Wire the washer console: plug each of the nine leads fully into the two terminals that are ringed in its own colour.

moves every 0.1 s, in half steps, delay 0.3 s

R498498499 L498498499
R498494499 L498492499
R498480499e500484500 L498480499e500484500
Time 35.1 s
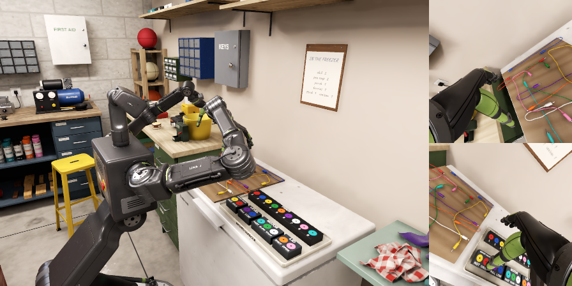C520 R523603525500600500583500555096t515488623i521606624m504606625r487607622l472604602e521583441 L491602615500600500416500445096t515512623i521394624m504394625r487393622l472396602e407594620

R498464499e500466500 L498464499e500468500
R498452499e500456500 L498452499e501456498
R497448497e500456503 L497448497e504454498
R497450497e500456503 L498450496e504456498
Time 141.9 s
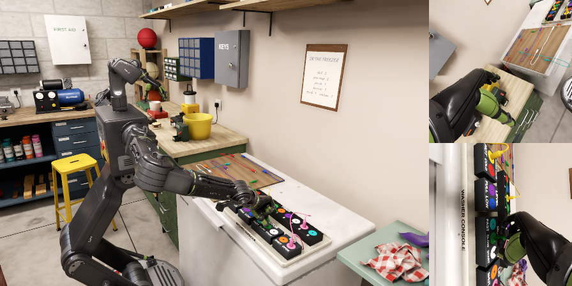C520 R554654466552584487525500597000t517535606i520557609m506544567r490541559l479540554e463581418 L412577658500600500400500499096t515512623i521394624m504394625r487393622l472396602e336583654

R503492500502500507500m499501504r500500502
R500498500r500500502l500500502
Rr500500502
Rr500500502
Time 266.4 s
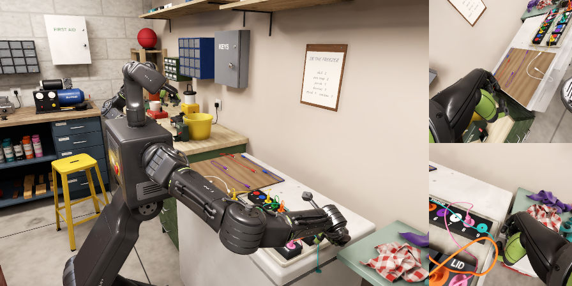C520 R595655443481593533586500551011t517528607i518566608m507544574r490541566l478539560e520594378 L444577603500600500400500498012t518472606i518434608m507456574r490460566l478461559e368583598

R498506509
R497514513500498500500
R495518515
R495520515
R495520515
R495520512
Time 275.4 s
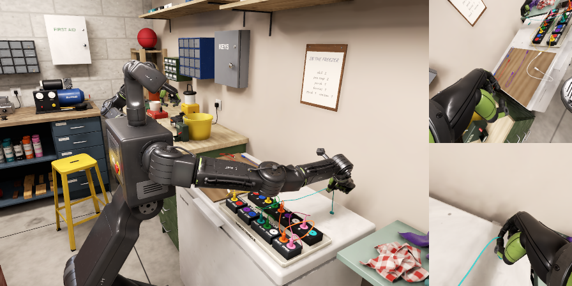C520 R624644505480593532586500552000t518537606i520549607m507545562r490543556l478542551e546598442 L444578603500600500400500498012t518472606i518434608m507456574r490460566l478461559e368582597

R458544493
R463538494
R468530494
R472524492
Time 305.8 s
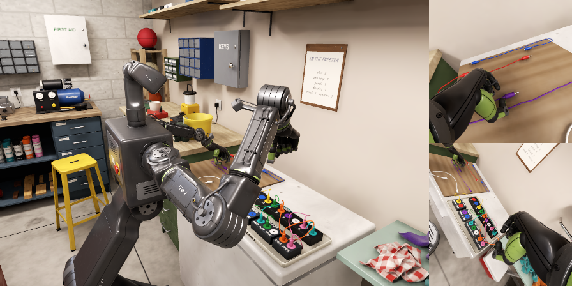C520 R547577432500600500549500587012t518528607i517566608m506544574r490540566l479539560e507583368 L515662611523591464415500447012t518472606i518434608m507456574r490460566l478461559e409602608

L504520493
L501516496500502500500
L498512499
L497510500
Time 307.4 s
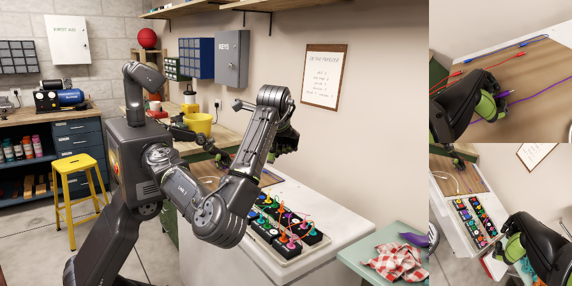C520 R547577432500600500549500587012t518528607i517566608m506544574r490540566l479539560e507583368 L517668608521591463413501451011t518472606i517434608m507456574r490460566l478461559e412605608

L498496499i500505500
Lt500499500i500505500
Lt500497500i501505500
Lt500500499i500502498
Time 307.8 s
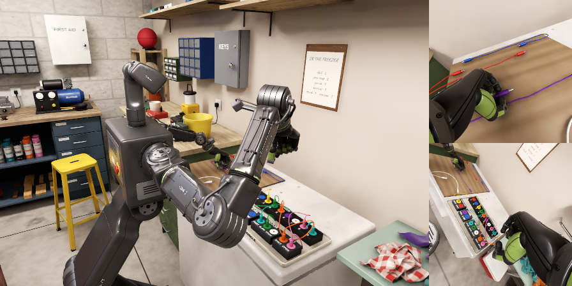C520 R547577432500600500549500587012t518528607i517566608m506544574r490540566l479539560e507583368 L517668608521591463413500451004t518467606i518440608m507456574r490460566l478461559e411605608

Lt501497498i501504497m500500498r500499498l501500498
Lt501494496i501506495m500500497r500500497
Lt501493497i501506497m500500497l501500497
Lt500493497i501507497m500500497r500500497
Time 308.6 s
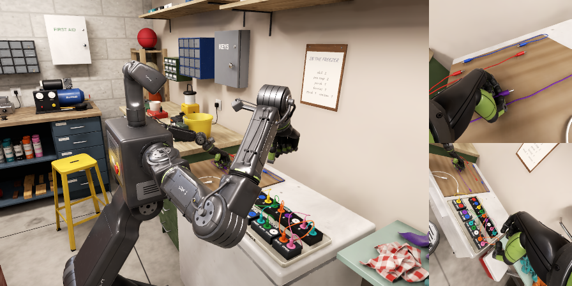C520 R547577432500600500549500587012t518528607i517566608m506544574r490540566l479539560e507583368 L517668608521591463413500451000t518466606i519444608m507456571r490460563l479460556e411605608

L501410498516504509500t501492496m500500497r500499497l500499498e506458508
L500406497519506509500e508460507
L498410496519506511500m500500497l500499498
L500416497518504510500m500499498r499499499
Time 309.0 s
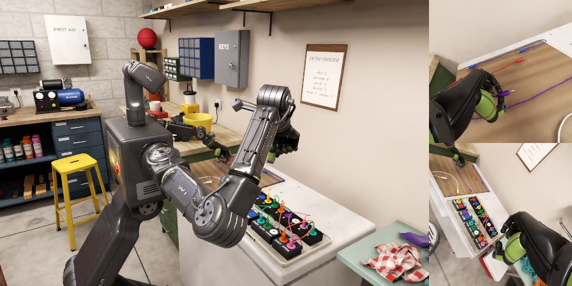C520 R547577432500600500549500587012t518528607i517566608m506544574r490540566l479539560e507583368 L517657608519592466413500451000t518466606i520444608m507456567r491460559l479460554e410600609

L500432497515504507500
L498452499512504505500
L498472499r500498499l500499499
L498488499502500501500
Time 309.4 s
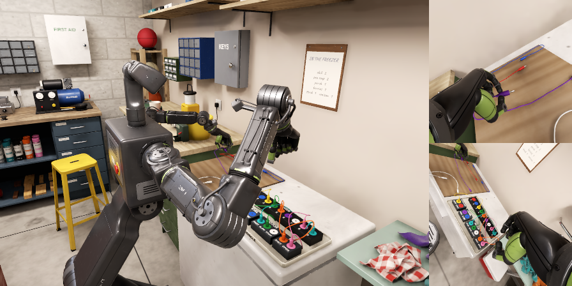C520 R547577432500600500549500587012t518528607i517566608m506544574r490540566l479539560e507583368 L517638608511597479411500454000t518466606i520444608m507456564r490459557l478459552e412593610

hold
hold
hold
B500499499
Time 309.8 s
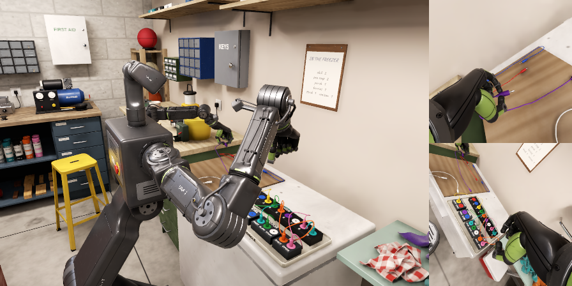C520 R547577432500600500549500587012t518528607i517566608m506544574r490540566l479539560e507583368 L517631607508598485410500456001t518466606i520444608m507455563r490457556l478458551e414590610

B498494496
B496484491
B492472484
B489462478
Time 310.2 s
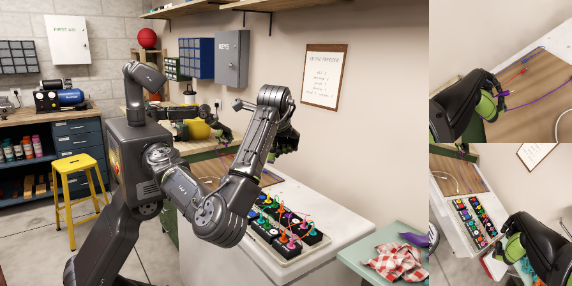C520 R547577432500600500549500587012t518528607i517566608m506544574r490540566l479539560e507583368 L517631607508598484410500456001t518466606i520444608m507455563r490457556l478458551e414590610

B487454473
B486448470
B484445467
B483443466
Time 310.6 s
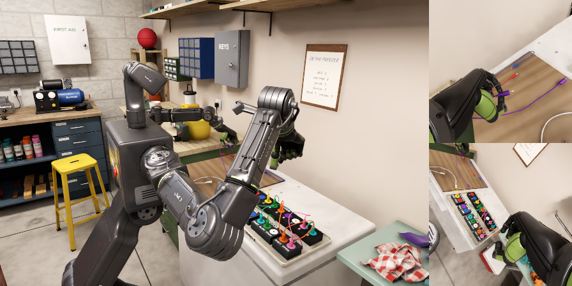C520 R547577417500600500553500585012t518528607i517566608m506544574r490540566l479539560e504583353 L525632593507598484409500460001t518466606i520444608m507455563r490457556l478458551e423590600

B483444467
L496498502 B484446468
B486451471
B488458475
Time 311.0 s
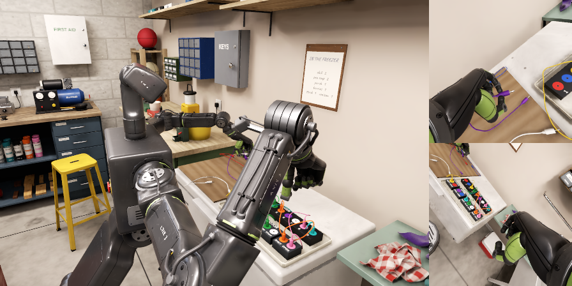C520 R547577381500600500561500579012t518528607i517566608m506544574r490540566l479539560e498583323 L542631559506598483405500469001t518466606i520444608m507455563r490457556l478458551e441590576

B491466480
Lt502492496 B493476485
B496487492
hold
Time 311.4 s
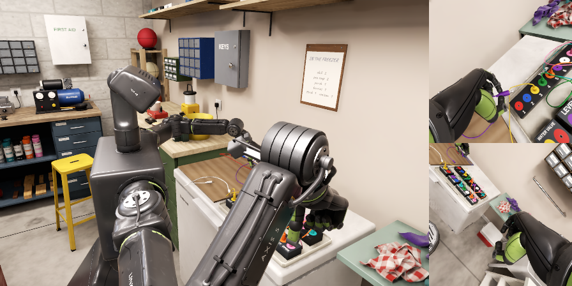C520 R543578348500600501568499574012t518528607i517566608m506544574r490540566l479539560e489583296 L554631526504599484403500477001t518466606i520444608m507455563r490457556l478458551e455590553

hold
hold
hold
hold
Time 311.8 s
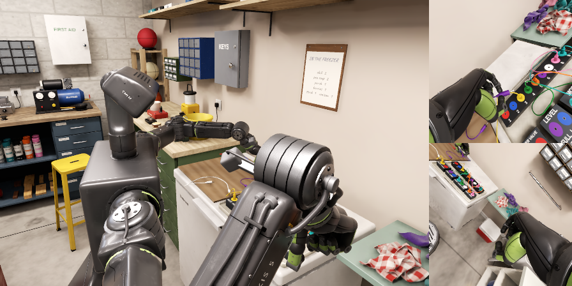C520 R541577338500600501570500572012t518528607i517566608m506544574r490540566l479539560e486583287 L557631516504599483402500480001t518466606i520444608m507455563r490457556l478458551e459590545

hold
hold
hold
hold
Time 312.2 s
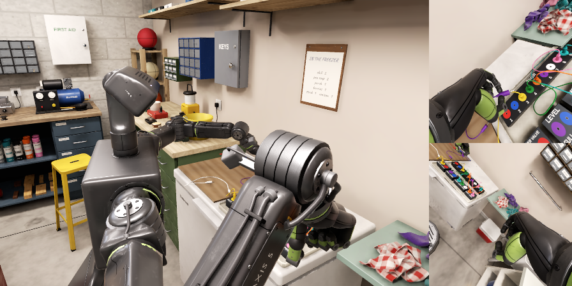C520 R541577339500600500570500572012t518528607i517566608m506544574r490540566l479539560e486583287 L557631517504598483402500480001t518466606i520444608m507455563r490457556l478458551e459590545

hold
L491498492507502501500
L482498484516504503500
L474496478523506504500
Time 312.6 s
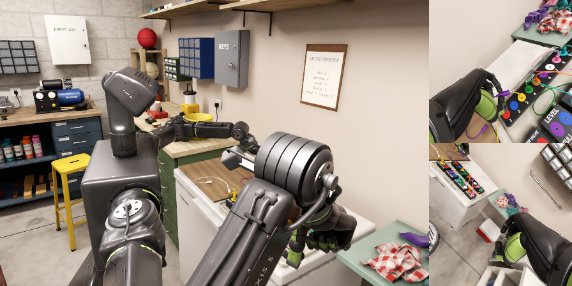C520 R541577339500600500570500572012t518528607i517566608m506544574r490540566l479539560e486583287 L557631516504598483402500480001t518466606i520444608m507455563r490457556l478458551e459590545

L470498474529506504500
L467498471533508505500
L467498471533508505500
L467498471531506503500
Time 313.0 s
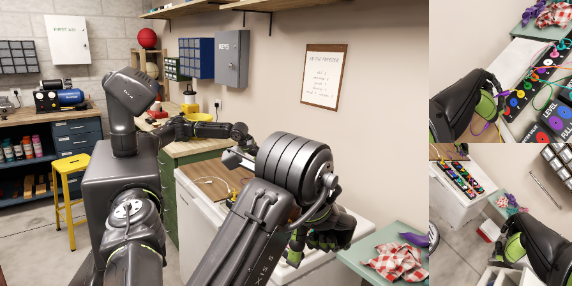C520 R541577339500600500570500572012t518528607i517566608m506544574r490540566l479539560e486583287 L554631514502600493401500483001t518466606i520444608m507455563r490457556l478458551e459589545

L465500473531506503500
L468502473531508503500
L471506475531508503500
L476516479531508503500e533494486
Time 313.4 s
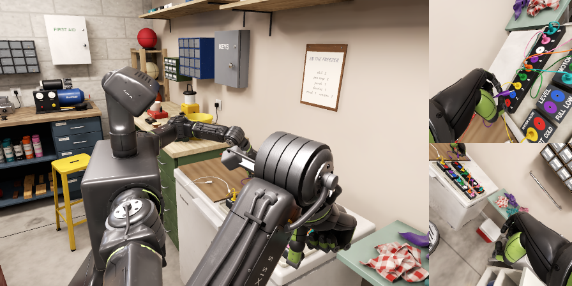C520 R541577339500600500570500572012t518528607i517566608m506544574r490540566l479539560e486583287 L547631508499598518401501488001t518466606i520444608m507455563r490457556l478458551e462588544

Re500500500 L480526483531506503500e534502485
L481542486530506502500e533518483
L482554487526506501500e529524485
Re498500499 L485556490516504500500
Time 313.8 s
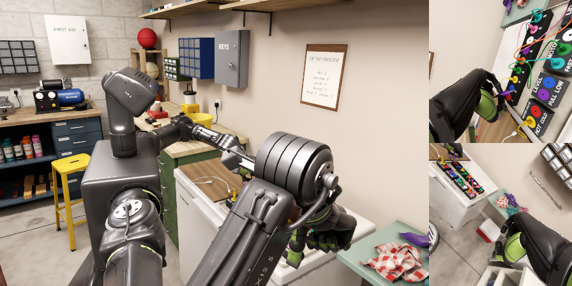C520 R541577339500600500570500572012t518528607i517566608m506544574r490540566l479539560e486583287 L541633504499591541400501494001t518466606i520444608m507455563r490457556l478458551e468587542

L488542492
L490526496
L493518499t503492496i500507496
hold
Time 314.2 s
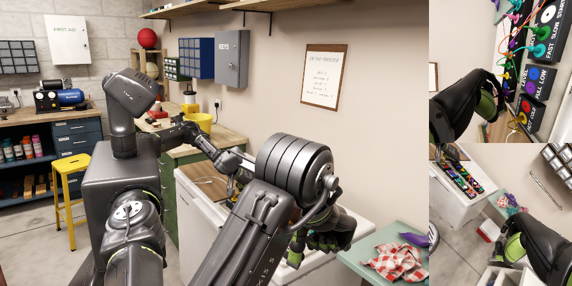C520 R541578339500600500570500572012t518528607i517566608m506544574r490540566l479539560e486583287 L538644501500582557400501498001t518466606i520444608m507455563r490457556l478458551e474592539

hold
L499498502
hold
hold
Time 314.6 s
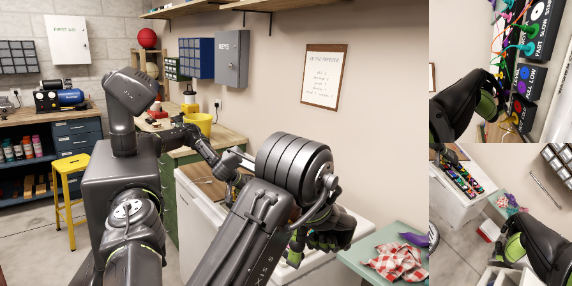C520 R541577339500600500570500572012t518528607i517566608m506544574r490540566l479539560e486583287 L537648501500582557400501498001t519466606i519444608m507455563r490457556l478458551e474594538

hold
hold
L492504491
L487510481
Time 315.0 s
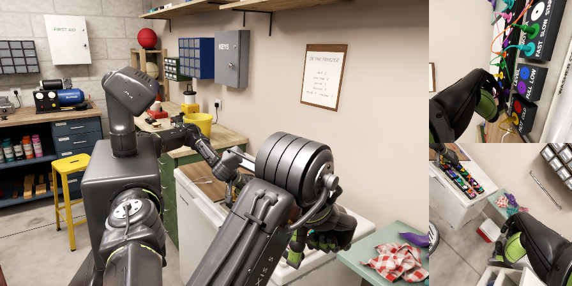C520 R541577339500600500570500572012t518528607i517566608m506544574r490540566l479539560e486583287 L537648501500582557400501498001t520466606i519444608m507455563r490457556l478458551e474594538

L490512484
L495510493
L500508503
L503508508
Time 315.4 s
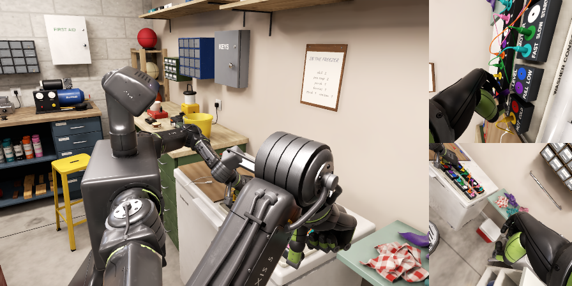C520 R541577339500600500570500572012t518528607i517566608m506544574r490540566l479539560e486583287 L536649499500582557400501498001t520466606i519444608m507455563r490457556l478458551e475595537

L502508510t500492496
L502508507
L500504500
L498498496
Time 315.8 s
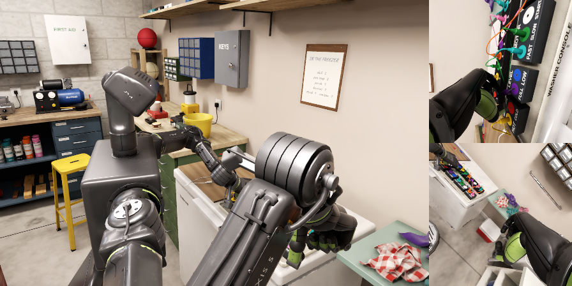C520 R541577339500600500570500572012t518528607i517566608m506544574r490540566l479539560e486583287 L537652498500582557400501498001t520466606i519444608m507455563r490457556l478458551e476596537

L496496489
L497496485
L497498482
L497498482
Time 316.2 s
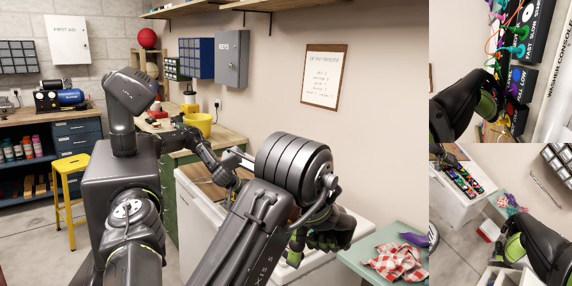C520 R541577339500600500570500572012t518528607i517566608m506544574r490540566l479539560e486583287 L537653498500582557400501498001t519465606i519444608m507455563r490457556l478458551e476597537

L496500486
L497502492
L498502496
Lt500492496i502509495
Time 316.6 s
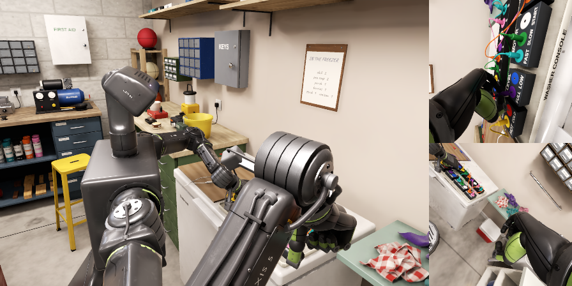C520 R541577339500600500570500572012t518528607i517566608m506544574r490540566l479539560e486583287 L537652495500582557400501498001t518465606i519444608m507455563r490457556l478458551e479597535

hold
hold
L496502502
Lt501491496i501510494
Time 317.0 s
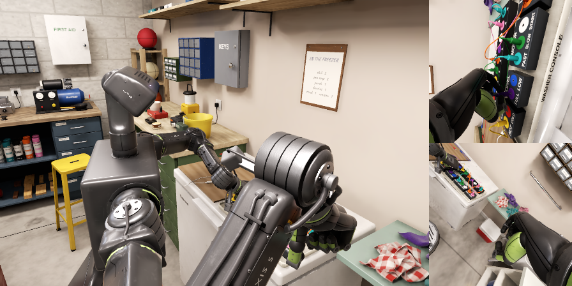C520 R541577339500600500570500572012t518528607i517566608m506544574r490540566l479539560e486583287 L537652493500582557400501498001t518465606i519444608m507455563r490457556l478458551e480598534

L497502500t501488494i501513492
L496504499t501487494
L496506499
L496508502
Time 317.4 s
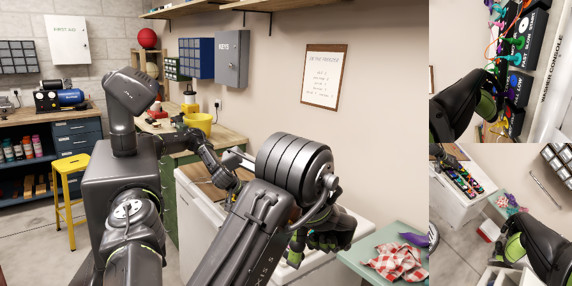C520 R541577339500600500570500572012t518528607i517566608m506544574r490540566l479539560e486583287 L537652493500582557400502498001t518465606i520444609m507455563r490457556l478458551e480598534

L496510502i500514492
L495512503
L495510503
L497506503
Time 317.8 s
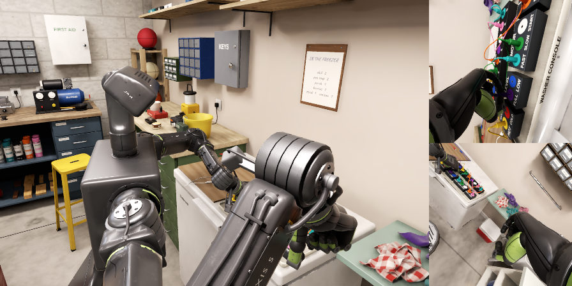C520 R541577339500600500570500572012t518528607i517566608m506544574r490540566l479539560e486583287 L537653493500582557400502498000t516465606i522444609m507455563r490457556l478458551e480598534

hold
hold
L497502503
L499498502499500502500t503490495i503511492m500500501r500501501l500501501
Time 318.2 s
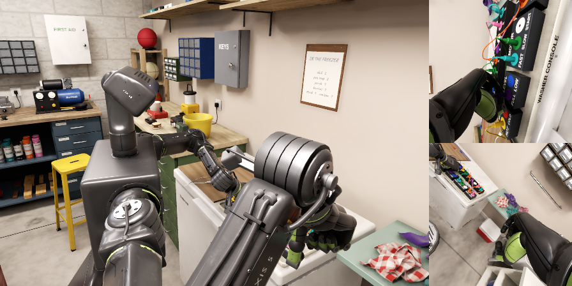C520 R541577339500600500570500572012t518528607i517566608m506544574r490540566l479539560e486583287 L537654493500582557400502498001t516465606i518443609m507455563r490457556l478458551e480599534

L499492504487500502500t502496498i501503496m500501506r500502504l501503503
L498484509475502502500t501502500i499496498m500501509r500501506l501502507
L496476510469502499500t500503501i496494499m499499508r500502508l501501507
L498474509469502499500t500504501i498494500m499500508l500500505
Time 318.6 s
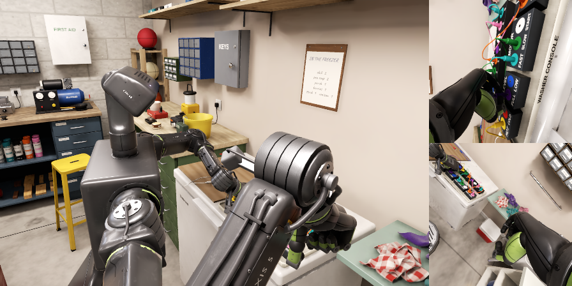C520 R541577339500600500570500572012t518528607i517566608m506544574r490540566l479539560e486583287 L537654493500582557400501498001t517465606i520443610m507455563r490457556l478458551e480599534

L499482507482502500500t500502500i499497500l500500502
L499492504493500499500i499500500m500500504r500500502l500500501
Lm500500502
L500500500500500500500m500500499
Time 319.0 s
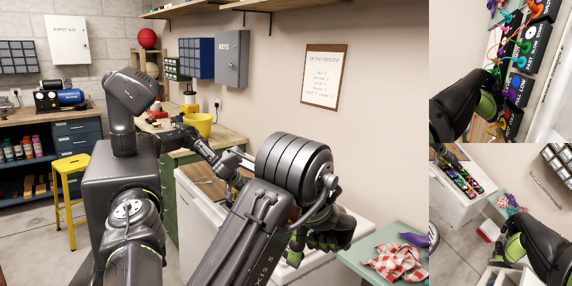C520 R541577339500600500570500572012t518528607i517566608m506544574r490540566l479539560e486583287 L537650493500592538400500500005t518467607i519438608m506456573r490460564l479461558e471596540

hold
Lm500500498
Lt500495500i501505500
L497498500
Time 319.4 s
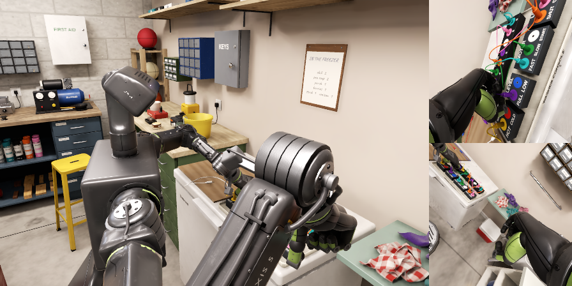C520 R541577339500600500570500572012t518528607i517566608m506544574r490540566l479539560e486583287 L537650494500593536400500500006t518468606i518438608m506457576r490460566l478461559e469596540

Li501505500
Li500505500
Lt500499500i500505500
L499500502t500501500i500505499
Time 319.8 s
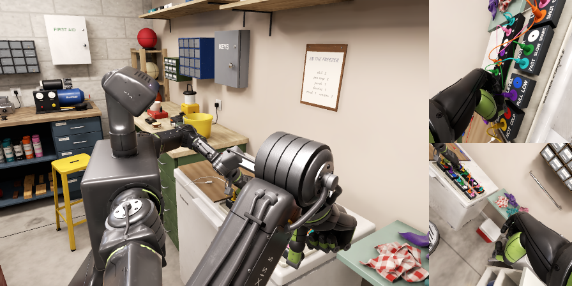C520 R541577339500600500570500572012t518528607i517566608m506544574r490540566l479539560e486583287 L537650493500593536400500500001t518465606i519441608m506457574r490460566l478461559e470596540

L499504502t500504500i501505499
L497512500t500497498i501505497m500500499r500500499
L497520500t501490495i502509494m500500497r500500497l501500498
L496528502t501490496i501506496m500500497
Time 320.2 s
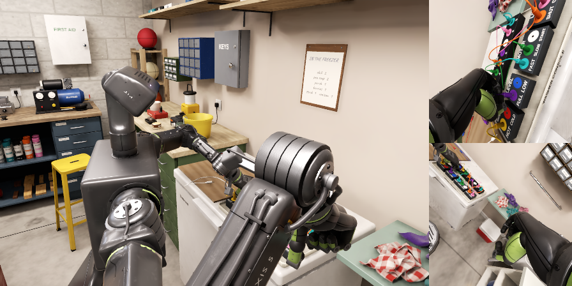C520 R541577339500600500570500572012t518528607i517566608m506544574r490540566l479539560e486583287 L537650493500593536400500500000t518463606i519446608m506457574r490460566l478461559e470596540

L495532503m500500497r500500497l501500497
L493536505t502490496i502508496m500500497r500500497
L498532506i502509496m500500497r500500497l500500498
L498536506498500506500
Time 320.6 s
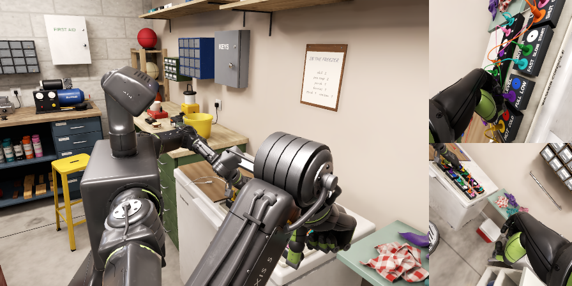C520 R541577338500600500570500572012t518528607i517566608m506544574r490540566l479539560e486583287 L538651493501593536400501500000t516465605i519447607m506456572r490460564l479461558e470597540

L496538507498500509500t503489496i498510496m500500497r500499498l500499498
L496538510499500510500
L496538510t504488496m500499498r500499498l500499498
Li500512495
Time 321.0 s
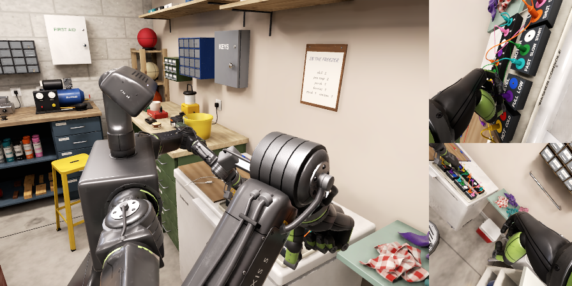C520 R540577338500600501570499572012t518528607i517566608m506544574r490540566l479539560e486583287 L537653492502594535400502500000t515464604i523447606m506456568r490460561l479461555e470598540

Lt505487495m500500499r499499498l500499498
hold
Lt507486494i503514493m500500498
L495536515500498506500t507485494r500499499
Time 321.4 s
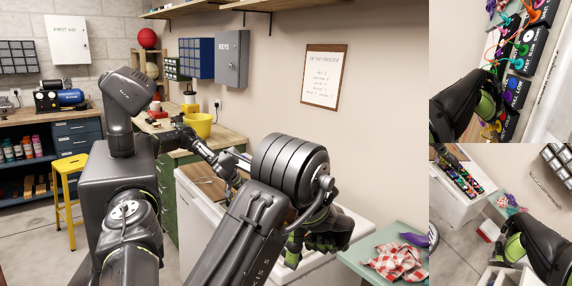C520 R540577338500600501570499572012t518528607i517566608m506544574r490540566l479539560e486583287 L537653492500594534400500501000t513464604i521446606m506455565r490459559l479459553e470598540

hold
L497524513t507487495i502513494m500500501
L497504513t506495499i501503499m500499503r500501502l500500501
L497488513t505504502i498492501m500500506r500502507l501502506
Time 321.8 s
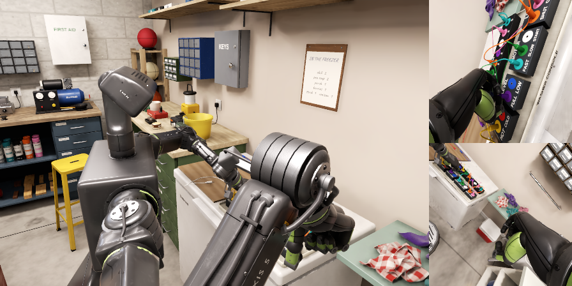C520 R540577338500600501570500572012t518528607i517566608m506544574r490540566l479539560e486583287 L537653492499594535400499501000t512464604i519446606m506455563r490458557l478459552e470598540

L498478511t504508503i498488502m500500506r500501505l500502504
L500470494t501510503i497487501m500500506
L499466473t500505501i499494501m500500503r500500502l500500502
L500450460497502500500t500501499m500500502
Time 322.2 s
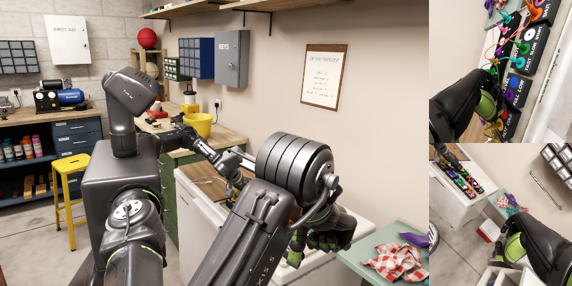C520 R542577339500600500570500572012t518528607i517566608m506544574r490540566l479539560e486583287 L537651493497594535400497500001t517465605i519443606m506455568r490459561l479460555e470597540

L501430459489506501500i500501500m500500502r500500502
L502426467482510500500r500500502l500500502e502466501
Re500500500 L500434482479512500500m500501501e485468511
L498450493479510500500m500501501
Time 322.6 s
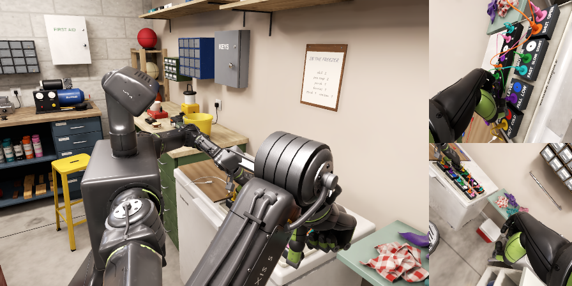C520 R541577339500600500570500572012t518528607i517566608m506544574r490540566l479539560e486583287 L537642487497594533400497501012t517472607i517434608m506455572r490459564l478460558e474595538

L496468499484506500500
L499478502492504501500
hold
hold
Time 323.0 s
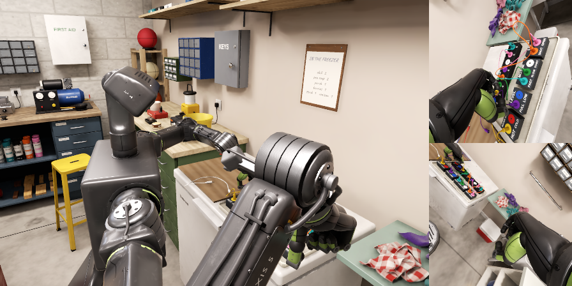C520 R541577339500600500570500572012t518528607i517566608m506544574r490540566l479539560e486583287 L538630483499598519400497509011t517472606i517434608m506456574r490459566l478460559e472589540

hold
hold
hold
hold
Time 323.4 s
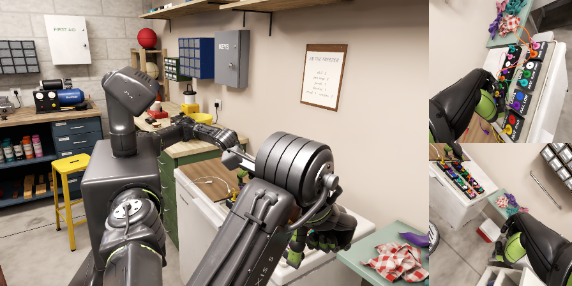C520 R541577339500600500570500572012t518528607i517566608m506544574r490540566l479539560e486583287 L538628482499599517401497511011t517472606i517434608m506457574r490459566l478460559e470588541

L496500502
hold
L497500503
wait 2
B501501500
L497498500 B507506500
B519515500
B531523499
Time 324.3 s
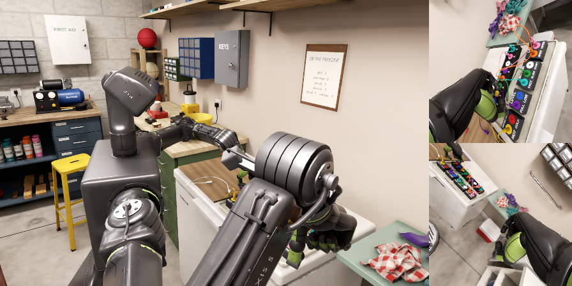C520 R541577339500600500570500572012t518528607i517566608m506544574r490540566l479539560e486583287 L538629483499599517401497511011t517472606i517434608m506457574r490459566l478460559e470588541

B538529499
B538530499
B533525500
B521516500
